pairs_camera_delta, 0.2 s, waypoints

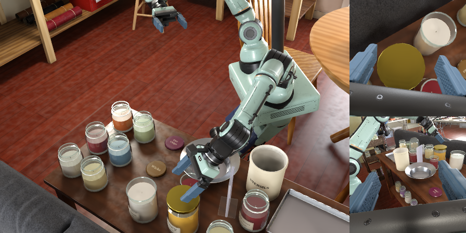R -7 -368 1530, 39 66 -65, -92 22 -33, 94. L 21 199 1103, -63 67 39, -23 -64 73, 94. Camera 1090, -3 -75 -66

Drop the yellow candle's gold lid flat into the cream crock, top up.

L: position x=+0 y=+28 z=+20 rotation rx=+0.2 ry=-0.6 rz=+0.7
